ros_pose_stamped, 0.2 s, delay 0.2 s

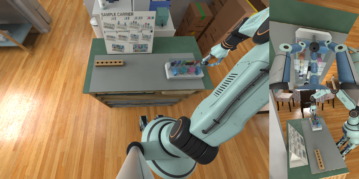R 432 -346 947, -1 -1 -100, -93 36 0, 28, tips 0 -21 145, 19 12 146, -19 11 146. Base. Camera 29 207 1493, 36 -2 -93, -4 -100 0
pose: {position: {x: 0.4317, y: -0.3460, z: 0.9468}, orientation: {x: 0.565, y: -0.825, z: 0.002, w: 0.006}}
gripper: {position: 0.0279}
thumb: {thumb_x: 0.0000, thumb_y: -0.0215, thumb_z: 0.1451}
index: {index_x: 0.0187, index_y: 0.0120, index_z: 0.1463}
middle: {middle_x: -0.0190, middle_y: 0.0112, middle_z: 0.1455}
base: {forward: 0.0000, left: 0.0000, turn_left: 0.000}

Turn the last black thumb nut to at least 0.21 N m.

pose: {position: {x: 0.4319, y: -0.3460, z: 0.9470}, orientation: {x: 0.852, y: -0.523, z: 0.003, w: 0.003}}
gripper: {position: 0.0331}
thumb: {thumb_x: 0.0000, thumb_y: -0.0245, thumb_z: 0.1461}
index: {index_x: 0.0213, index_y: 0.0130, index_z: 0.1463}
middle: {middle_x: -0.0205, middle_y: 0.0122, middle_z: 0.1460}
base: {forward: 0.0000, left: 0.0002, turn_left: 0.000}
